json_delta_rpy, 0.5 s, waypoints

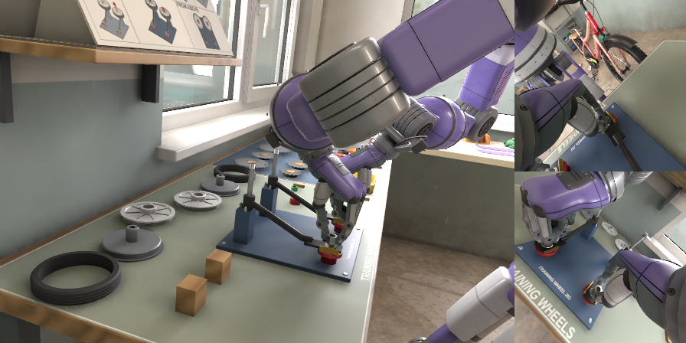R 296 -77 59, 0 0 -100, 97 26 0, 3, tips 16 34 124, 17 60 125, 7 45 62, -10 43 56. L 296 74 59, 0 0 -100, 96 -26 0, 3, tips 15 -34 124, 17 -60 125, 7 -45 63, -10 -42 56. Base. Camera 231 756 349, 29 -92 -27, -94 -33 10

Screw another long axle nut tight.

{"right": {"position": {"x": -0.6, "y": 0.3, "z": 0.0}, "rotation": {"roll": -0.1, "pitch": 0.0, "yaw": 0.1}, "grip": 0.06, "thumb": {"thumb_x": -0.2, "thumb_y": -2.7, "thumb_z": 0.1}, "index": {"index_x": -0.1, "index_y": 2.3, "index_z": 0.2}, "middle": {"middle_x": 0.0, "middle_y": 0.0, "middle_z": -0.1}, "ring": {"ring_x": 0.0, "ring_y": -0.7, "ring_z": -0.2}}, "left": {"position": {"x": 0.0, "y": 0.1, "z": 0.0}, "rotation": {"roll": 0.0, "pitch": -0.1, "yaw": 0.0}, "grip": 0.06, "thumb": {"thumb_x": -0.3, "thumb_y": 2.1, "thumb_z": 0.3}, "index": {"index_x": -0.6, "index_y": -1.1, "index_z": 0.0}, "middle": {"middle_x": 0.0, "middle_y": 0.0, "middle_z": -0.1}, "ring": {"ring_x": 0.0, "ring_y": 0.8, "ring_z": -0.1}}}
